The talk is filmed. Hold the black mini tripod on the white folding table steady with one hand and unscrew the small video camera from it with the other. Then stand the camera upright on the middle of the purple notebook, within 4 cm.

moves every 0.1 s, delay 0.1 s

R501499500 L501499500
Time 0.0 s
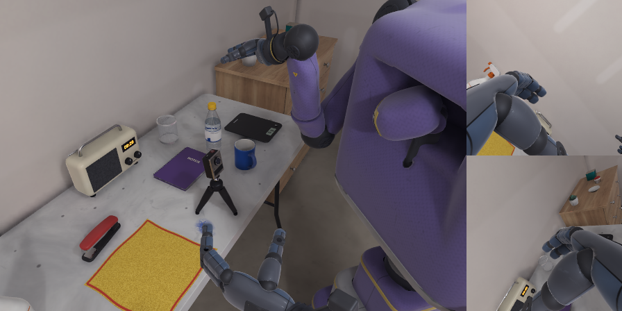C538 R499575448408539509519522596083t517489604i526592607m507592607e559623438 L506592325497495600600505504083t517511604i526408607m507408607e602620287

R498496497502498503500 L500498503
R492492492506495506500 L499497508499501500500
R486488486510491511500 L499497511498501500500
R482486481513488515500 L499498511498501500500
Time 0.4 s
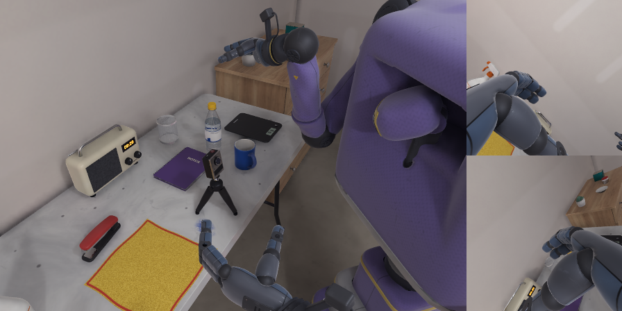C538 R496573446406533507513517598083t517489604i526592607m507592607e560623439 L505592327497496600600505503083t517511604i526408607m507408607e601620287

R480486477514485518500 L499497512498502500500
R479487474514482521500 L498497513497502500500
R480489475514479522500 L497497515497502500500
R482492479513477522500 L497497516497502500500
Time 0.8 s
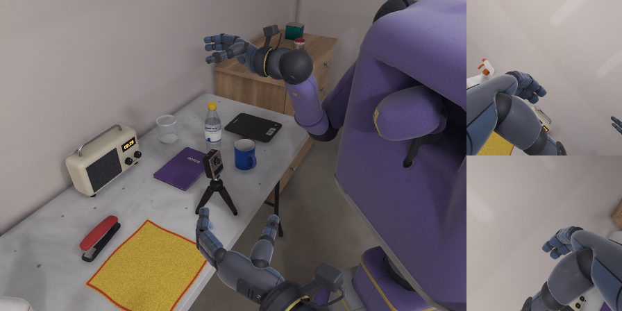C538 R486567435401505487487497599083t517489604i526592607m507592607e565624449 L504591332500499600600505500083t517511604i526408607m507408607e599619288

R485494484511475521500 L497497517497502500500
R487495489510474519500 L497496517497502500500
R490495493511472515500 L497496519497502500500
R492494497512471512500 L496496520496502500500
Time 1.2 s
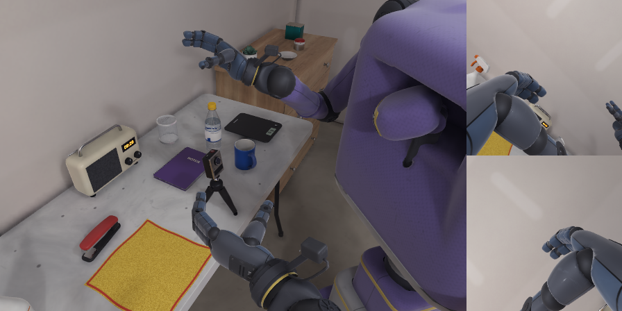C538 R480564428414482452457474586083t517489604i526592607m507592607e571621470 L502591340503504600600504497083t517511604i526408607m507408607e595618290

R494494500514470507500 L496497521496502500500
R495495502516471501500 L496496520496502500500e487493502
R496495504517473496500 L496496520496502500500e486490497
R497496506517477491500 L496496519496503500500e487490497
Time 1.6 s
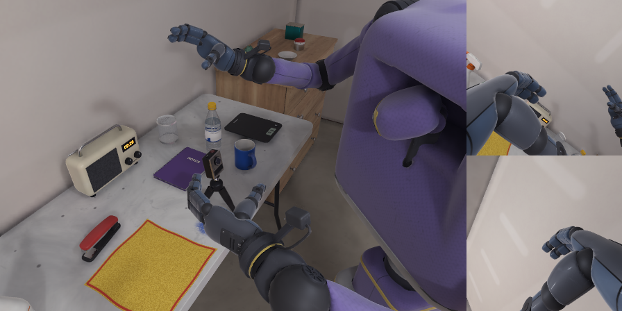C538 R477563428445490417428455553083t517489604i526592607m507592607e572605492 L500590349506510599600504493083t517511604i526408607m507408607e590616291

R497497507517481488500 L497496517497502500500e487491501
R497497509517486487500 L498496516497502500500e488491500
R497498510518490486500 L498496516497502501500e488490498
R498498507516493486500 L498497513497502500500e489490498
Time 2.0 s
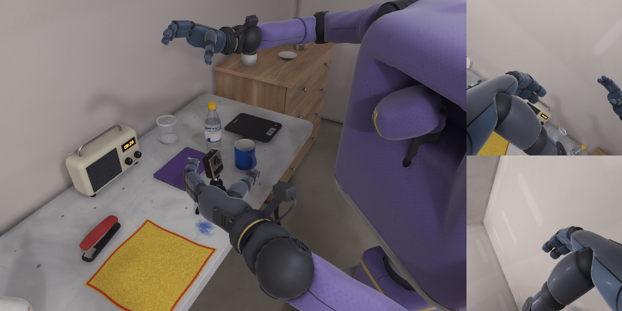C538 R476562431469520407411460521083t517489604i526592607m507592607e569575509 L498589357510515598599503490083t517511604i526408607m507408607e585612290

R499498509513496487500 L498498510498501500500e491491499
R499496511512499488500 L498497509498501500500e492492499
R500497510512499488500e498450494 L500497510e491492499
R500496509513500487500 L499497511498501500500e491493501
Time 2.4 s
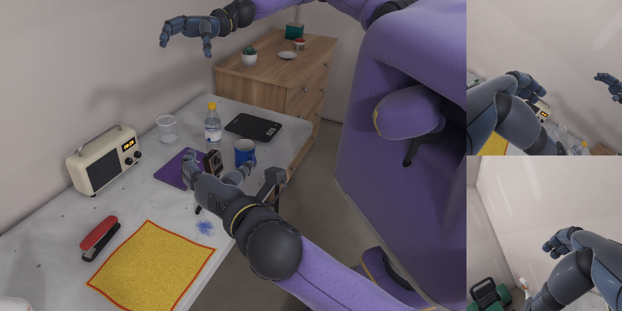C538 R474562435480543412404475509083t517489604i526592607m507592607e567545511 L496588362512518598599503487083t517511604i526408607m507408607e581608289

R498494514516504483500 L498497512497502500500e490493505
R498492516518506480500e497428469 L498497515497502500500e489493509
R499489516520510478500e496433461 L498496516497502500500
R500487517520514478500e496440455 L497497517497502500500
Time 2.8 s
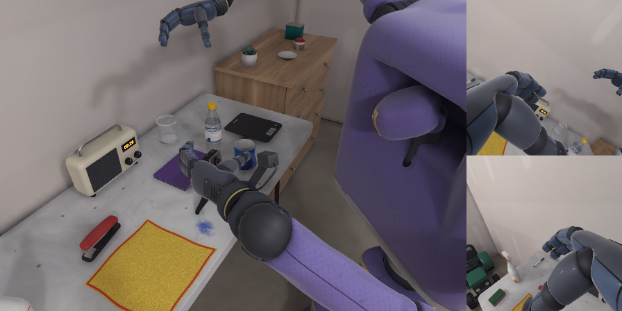C538 R473561441490566426401498512083t517489604i526592607m507592607e567518503 L495588368514522597599502485083t517511604i526408607m507408607e577605291

R501484515520517479500e496448452 L497496516497502500500
R503483512520519480500e495460454 L498497514497502500500
R506483509519520482500e494469457 L499496513
R510484506519521483500e492481466 L499497512498501500500
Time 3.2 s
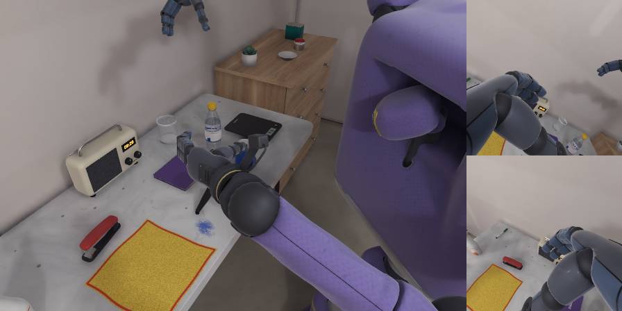C538 R473556448498587451410520539083t517489604i526592607m507592607e566496484 L493587375517526595598501482083t517511604i526408607m507408607e572602295

R513485502519522484500e488493479 L499497512498502500500
R515486500519522485500e483501487 L499497511498502500500
R515488499517520487500e481504490 L499498509498501500500
R516490497515518489500e481506491 L499498507
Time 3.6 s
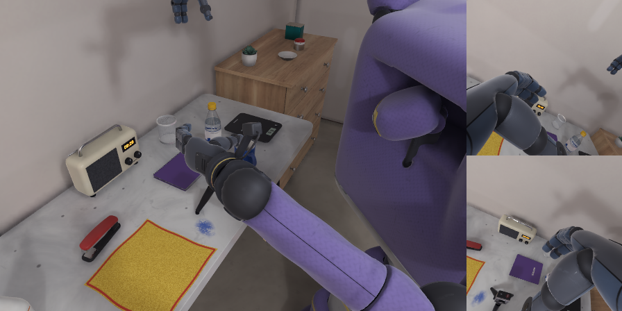C538 R479550450508597476433523571083t517489604i526592607m507592607e562491473 L492587380520529594598500479083t517511604i526408607m507408607e569599299

R515493495512514491500e483506493 L500497507499501501500
R512495496509509493500e486505494 L501497506498501501500
R507497498504504496500e492503496 L501498503
Re496501498
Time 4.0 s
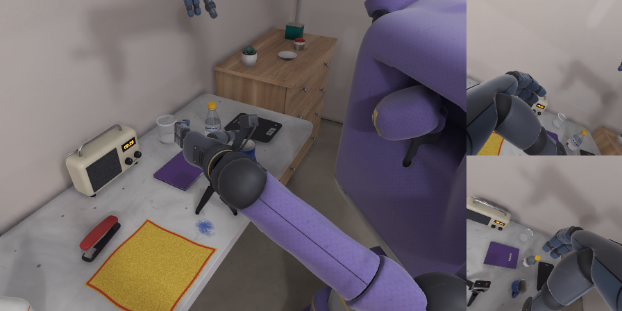C538 R484548449517598490450517585083t517489604i526592607m507592607e556493470 L491586383520531593598500479083t517511604i526408607m507408607e567598301

R502498499500500500500
hold
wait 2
R503498499 L502498499
R503498498 L503497498
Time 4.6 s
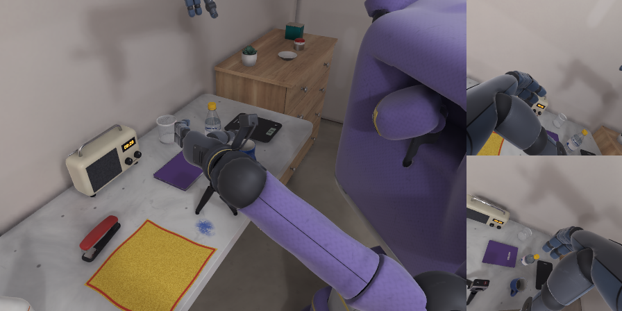C538 R484548449517598490450517585083t517489604i526592607m507592607e556493470 L491586383520531593598500479083t517511604i526408607m507408607e567597301

R503498498
hold
R502498499
hold
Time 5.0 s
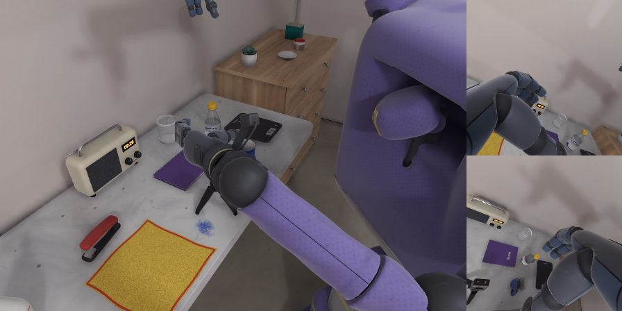C538 R484548449517598490450518585083t517489604i526592607m507592607e556493470 L491586383520531593598500479083t517511604i526408607m507408607e567597301

R502499499
R502502499e497505500 L502502499e499504502
R501506499e497510500 L502506499e500510503
R501510500e496514500 L501510500e499515504
R501512500e497516500 L501513500e499517504
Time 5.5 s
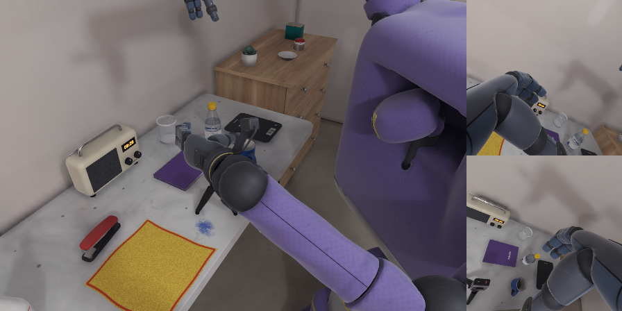C538 R484551448517598490450518585083t517489604i526592607m507592607e556495470 L491588383520532593598500479083t517511604i526408607m507408607e567599301

R502516499e497519500 L502517499e499521503
R502520499e496521500 L502520499e499524502
R501523499e495523501 L502523499501500499500e499525502
R501524499e495523501 L501524499e500526503
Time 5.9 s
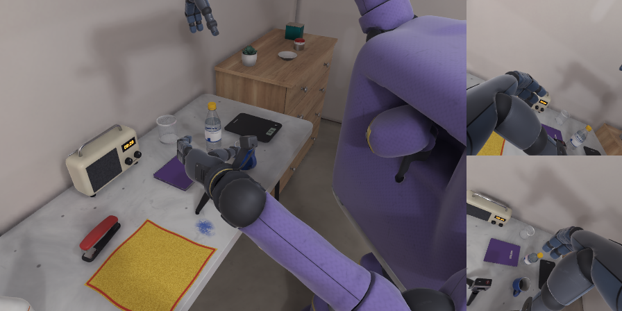C538 R484559449517598490450517585083t517489604i526592607m507592607e555502471 L491597383520531593598500479083t517511604i526408607m507408607e567609302

R502521499e496522500 L501521499500500500500e499524502
R502520499e496521500 L501520499e498523501
R502519499e496521500 L502519499e498523500
R501519499e496522500 L502519500e498523500
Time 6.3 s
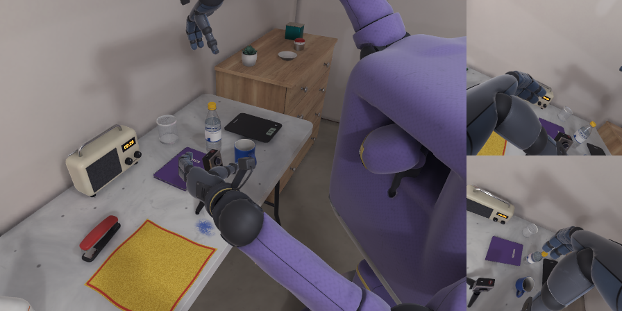C538 R484569448517598490450517585083t517489604i526592607m507592607e554512472 L491607382520531593598500479083t517511604i526408607m507408607e567620302

R501518499e496521500 L501518499e497523500
R502518499e496521500 L501519499e497523500
R502520499e496522500 L502520499e498524500
R502520499e495522500 L502520499e497524499
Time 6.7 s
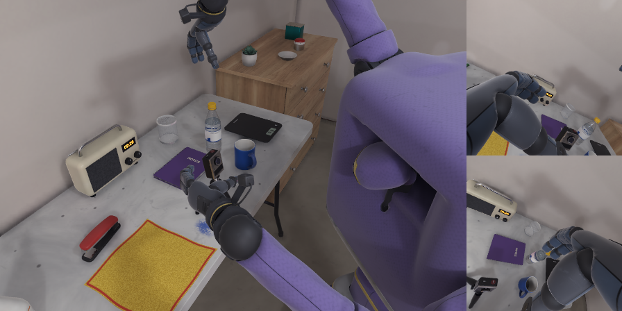C538 R484578448517598490450518585083t517489604i526592607m507592607e553521473 L491616383521531593598500478083t517511604i526408607m507408607e566630302

R501520499e495522500 L501520499e497524499
R501519499500500499500e495522500 L501519499e497524500
R501518500e496521500 L501518499e497523500
R502517499e496520500 L501518500e496523499
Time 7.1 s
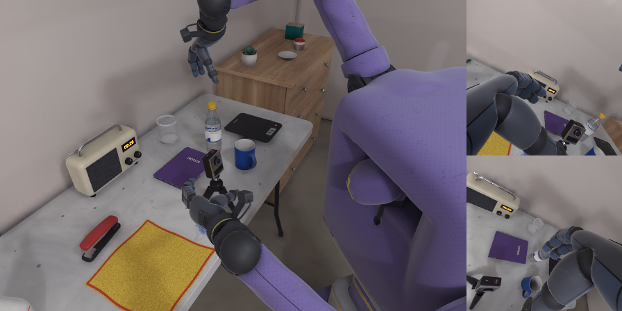C538 R483588448518598490450518585083t517489604i526592607m507592607e552530474 L491626382521531593598500479083t517511604i526408607m507408607e565641302

R502519499e496521501 L502520499e497524499
R501519499e496521501 L502520499e497524499
R501519500e496521501 L501518499e496523499
R502519499e496521501 L501519500500500500500e496523499
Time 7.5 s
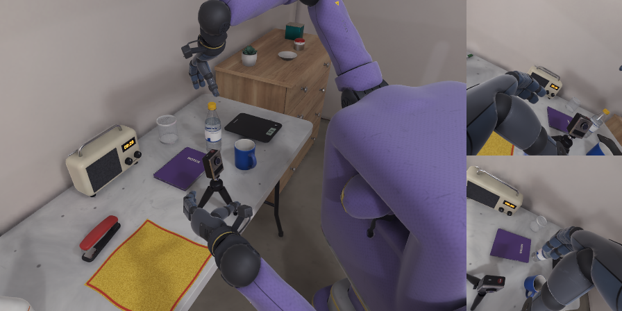C538 R483596448518598490450518585083t517489604i526592607m507592607e552539475 L491635383521531593598500479083t517511604i526408607m507408607e564652301

R502519499e496521501 L501519499e496524499
R501519499e496521501 L502519499e496525499
R501520499e496522501 L501519499e496525499
R502519499e496522501 L501520500e496525499
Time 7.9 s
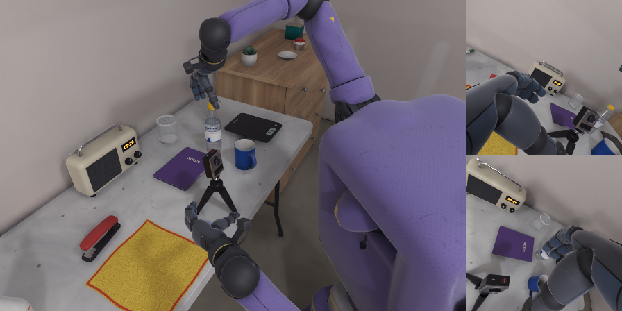C538 R483606448518598490450518585083t517489604i526592607m507592607e551549476 L491644382520531593598499479083t517511604i526408607m507408607e563662300

R502518499e496522501 L501519500e496525499
R502519499e496522501 L502519499e496525499
R501519500e496522501 L502518499e496525499
R502519500e496522501 L502519499e496525499
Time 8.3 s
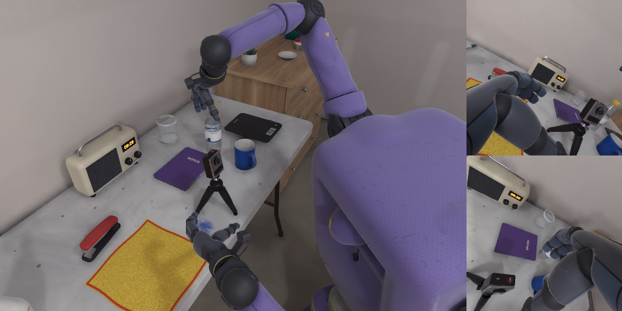C538 R483615448518598490450518585083t517489604i526592607m507592607e550558477 L491653382520531593598499479083t517511604i526408607m507408607e561673300

R502519499e496522501 L501519500e495525499
R502519499e496522501 L501519500e495525500
R502519499e496523502 L502519500e496525500
R502517500e496522502 L502517499e496525499
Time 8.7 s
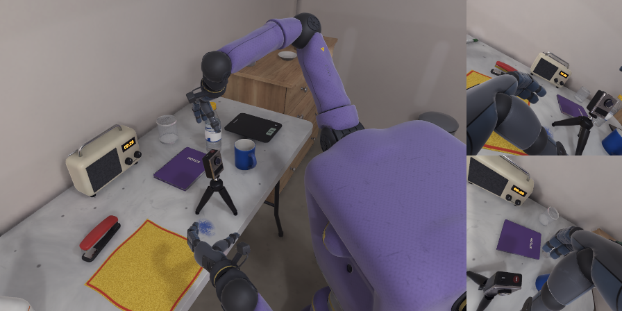C538 R484624448518598490450518585083t517489604i526592607m507592607e549568478 L491662383520531593598499479083t517511604i526408607m507408607e560685299

R502514500500500501500e497521501 L502515499e494524499
R502511499e498519500 L502511499e493521500
R503507499e498513499 L502507500e495514501
R503503500e498506499 L502502500500500501500e497507501
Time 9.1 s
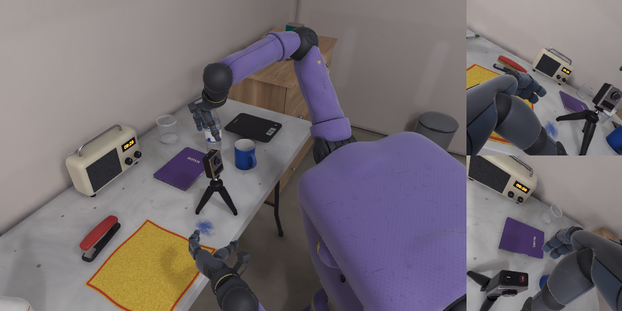C538 R484630448517598490450518585083t517489604i526592607m507592607e549577479 L491668382521531593598499479083t517511604i526408607m507408607e558695299

R503499500
hold
hold
hold
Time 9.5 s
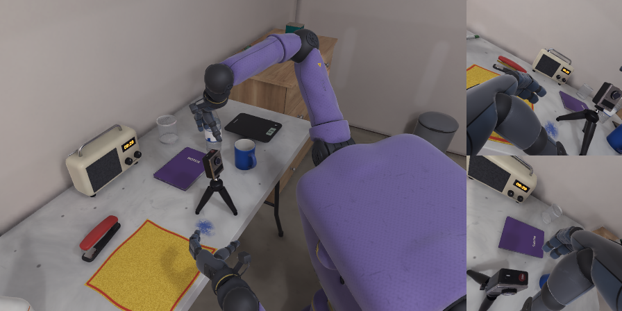C538 R485630449517598490450518585083t517489604i526592607m507592607e550579480 L492668383520531593598500479083t517511604i526408607m507408607e557697299

hold
hold
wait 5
R501500499501506500500e491501497 L498498507e494494500
R500502499502512499500e485502495 L495497516e487489500
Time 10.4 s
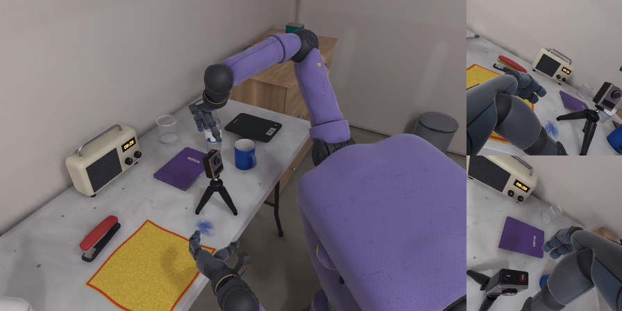C538 R484631449517598490451518586083t517489604i526592607m507592607e550579480 L491669383520531593598500479083t517511604i526408607m507408607e557697299

R498504499503516499500 L493497522e484486503
R498504499504519498500e481498487 L492497525e483484506
R499503499504522498500e477500487 L492497529e482481509
R499505499504525498500 L491498533e480479511
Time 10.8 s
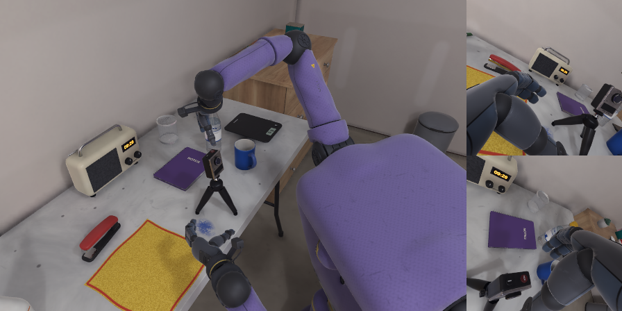C538 R483633448517598490475514596083t517489604i526592607m507592607e544578476 L488668393520531593598500478083t517511604i526408607m507408607e551691300

R498506499505526498500e478499481 L491500535e480478513
R498505499505526497500e475505486 L492502535e481477516
R498505499504525497500e477506487 L494504533e484478516
R499505499504524498500e481503485 L496505530e487479515
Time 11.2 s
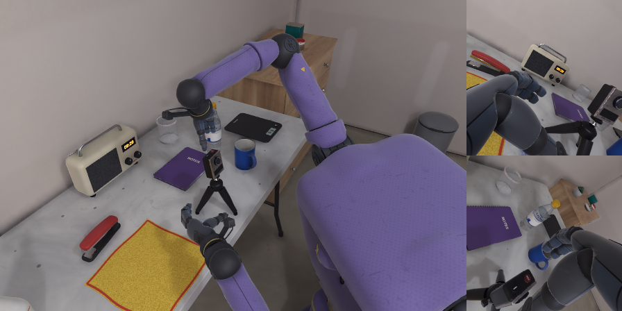C538 R482636448517598490514508599083t517489604i526592607m507592607e536579470 L483669408521531593598500478083t517511604i526408607m507408607e542682306

R499504499504521498500 L498506524e490483513
R499502499504517499500 L500506519e493486512
R500502499503513499500 L501506516e495490511
R501501499502510499500 L502504512e497493509
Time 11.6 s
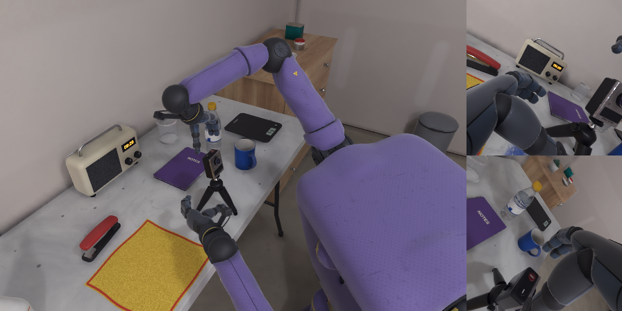C538 R481638448517598490543501590083t517489604i526592607m507592607e530579465 L481672418521531593598500478083t517511604i526408607m507408607e538674312

R501500499501506499500 L502502506
R501499499500502500500
hold
R501499500
R501500500t500504501i500495500m500495500 Lt500496501i500505500m500505500
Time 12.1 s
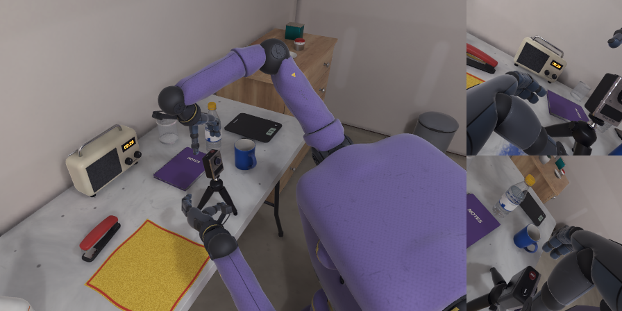C538 R481638448517598490549500587083t517489604i526592607m507592607e528580463 L481674421520531593598500478083t517511604i526408607m507408607e537673314

R504509498
R507518496500500501500i500495500m500495500 Li500505500m500505500
R507523496t500503501i500499500m500499500e493510507 Lt500495501i500501500m500501500
R507524496500501501500t500509502i500495501m500498501e490515511 Lt500489502i500506501m500503501
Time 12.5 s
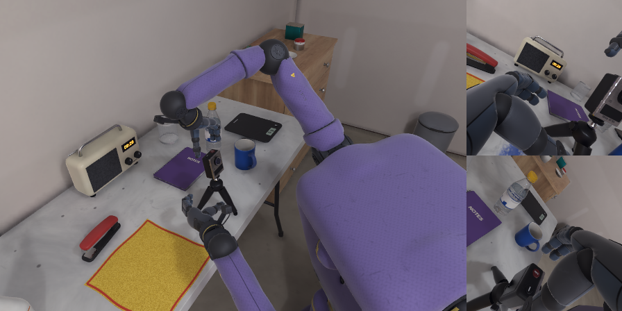C538 R482643447517598490549500587079t517493605i526587607m507587607e528580464 L481674421520531593598500478079t517507605i526413607m507413607e537673314

R506521497t500506500i500495500m500495500e491513508 Lt500496501i500503500m500501500
R505515497t500503500 Lt500492501i500507500m500503500
R504507498t500501499i500497499m500497499 Lt500504499i500500499m500500499
Rt500502500i500496500m500496500
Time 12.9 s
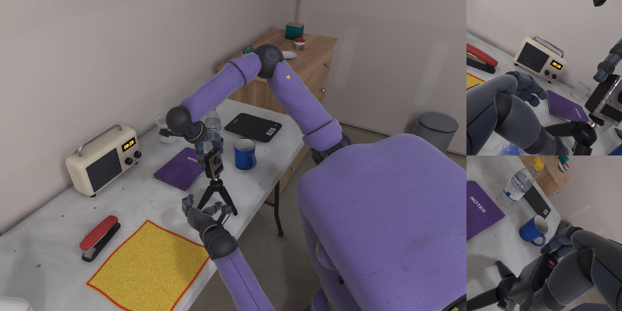C538 R484652446516598490550501587068t517500606i526583607m507583607e525585467 L481674421520531593598500478069t517500607i526416607m507416607e537673314

Rt500503500i500495500m500495500 Li500498500m500498500
Rt500504500i500495500m500495500
Ri500495500m500495500
Rt500503500i500495500m500499500 Lt500501500
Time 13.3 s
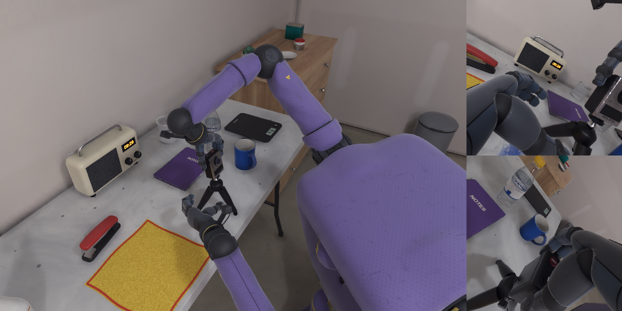C538 R484653446516598490550501587060t517502606i526578607m507578607e525585467 L481674421520531593598500478073t517504606i526415606m507415606e537673314

Rt500503500i500495500m500501500
R501498499t500503500i500499500
R501495498t500506500i500495500m500497500
R501493497t501518499i500485498m500492499
R500493493t502530495i500476495m500486498
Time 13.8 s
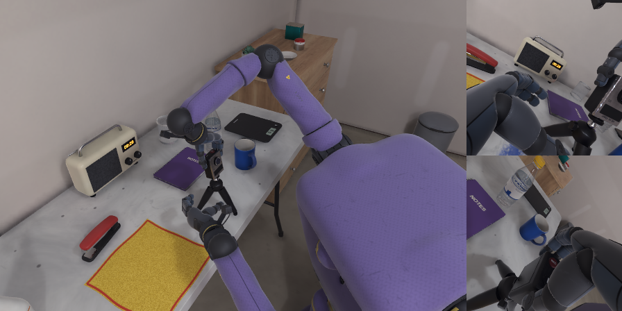C538 R484652446516598490550501587056t517505606i526576607m507576607e525585467 L481674421520531593598500478074t517505606i526415607m507415607e537673314

R499495489t502533494i500476494 L503498501t500498500
R498497487t502534493i500475494m500486498 L507498510t500493501i500505500m500503500e498494506
R498498487 L512499521t500497500i500503500e496489513
R499501491 L513502528t500491501i500507500m500504500e497488519
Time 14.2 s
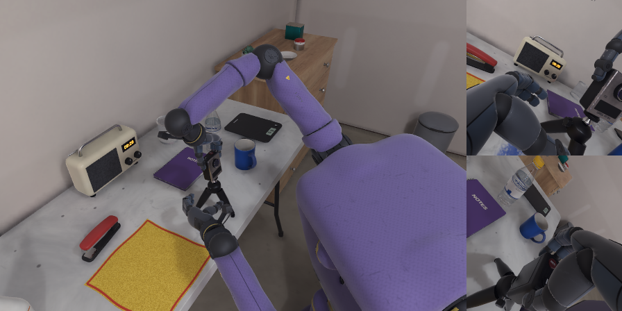C538 R483651442516598490550501587052t518507606i526574606m507574606e524584464 L482674423520531593598500479071t517502606i526416607m507416607e537672315

R500504495t501534493 L511506528t500499499i500504500m500504500e498488522
L509506524t500498499i500505500m500505500e499489520
L507504518t500499499i500505500m500505500e499491516
L504502509t500496500i500505500m500505500e500495509
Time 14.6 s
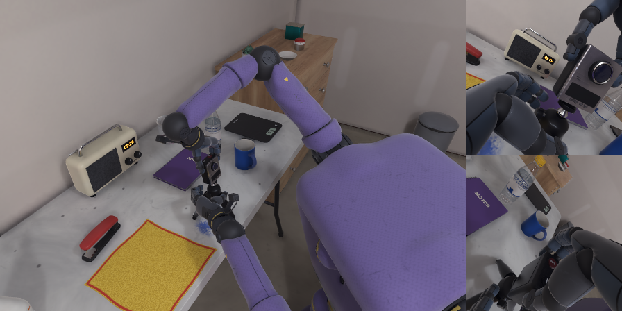C538 R482652440516598490550501587052t517507606i526574606m507574606e522584462 L486676435521531593598500478061t517498606i526421607m507421607e536668323

Lt500495500i500505500m500505500e500497503
Lt500495500i500505500m500505500
Lt500496500i500505500m500505500
Lt500496500i500505500m500505500
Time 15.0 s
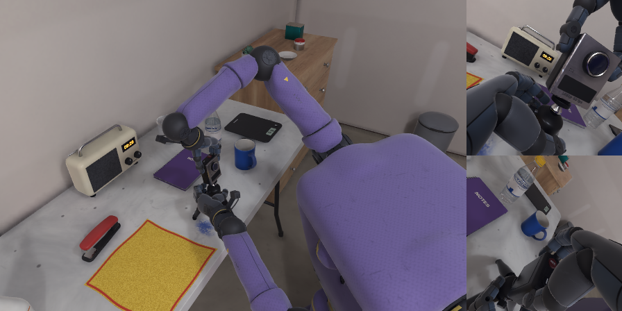C538 R482652440516598490550500587052t517507606i526574606m507574606e522584462 L487677437521531593598500478050t517493606i526427607m507427607e536667326

Lt500496500i500505500m500499500
Lt500496500i500505500
Lt500496500i500505500
L502500500t500496500
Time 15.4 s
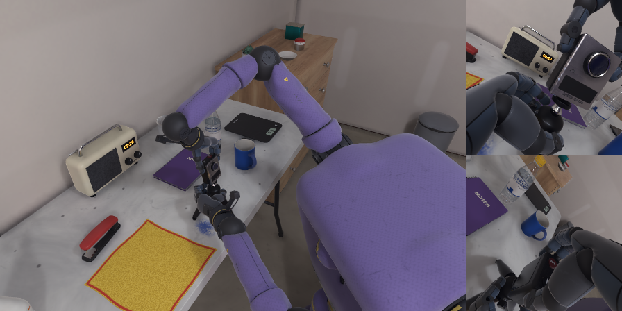C538 R482652440516598490550500587052t517507606i526574606m507574606e522584462 L486677437521531593598500478044t517488606i526429607m507429607e536667326

L502501500t499500500
L502501499t500501500
Lt500493499i500506499m500503499
Lt501479496i500515496m500508498
